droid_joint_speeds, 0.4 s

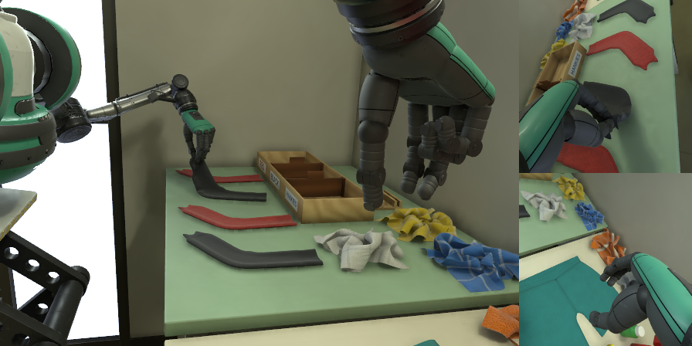R joints -4 103 23 101 112 -61 -12, 503 -380 278, -1 1 -100, 89 45 0, 49, tips 15 15 125, 23 79 126, 6 79 126, -10 40 66, -22 39 59. L joints 2 57 32 87 90 -97 -69, 395 512 96, -1 0 -100, -54 84 0, 0, tips 17 -44 122, 17 -57 125, 5 -53 123, -10 -43 56, -22 -41 51. Torso joints 220. Base. Camera 312 -685 377, 22 94 -26, 98 -21 4

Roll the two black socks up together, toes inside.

[0.00, 0.00, 0.00, 0.00, 0.00, 0.00, 0.00, 0.49, 0.000, 0.000, 0.000, 0.000, 0.000, 0.000, 0.000, 0.000, 0.000, 0.000, 0.000, 0.000, 0.000, 0.000, 0.000, 0.35, 0.22, -0.24, -0.01, 0.14, -0.07, 0.25, 1.00, 0.000, 0.000, 0.000, 0.000, 0.000, 0.000, 0.000, 0.000, 0.000, 0.000, 0.000, 0.000, 0.000, 0.000, 0.000, 0.000, 0.000, 0.000, 0.000]
